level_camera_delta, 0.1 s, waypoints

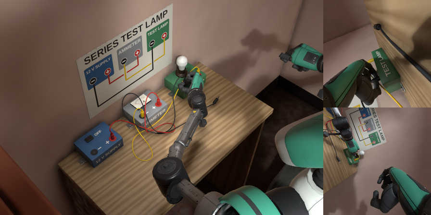R 448 933 1015, -14 75 65, -85 -42 31, 11, tips 17 28 106, 18 66 107, 6 44 74, -10 40 66, -22 39 60. L 73 1091 1084, -66 31 68, -71 2 -71, 0, tips 15 -37 104, 18 -57 109, 6 -45 62, -10 -44 56, -22 -42 51. Base. Camera 1153, -1 76 65, 100 1 0

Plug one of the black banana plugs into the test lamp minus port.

R499501502500500500499t499500501i500500500m500500500r500500500l500500500 L498503500499500501500t505480488i505523483m500500500r500500499l500500499 B500500500
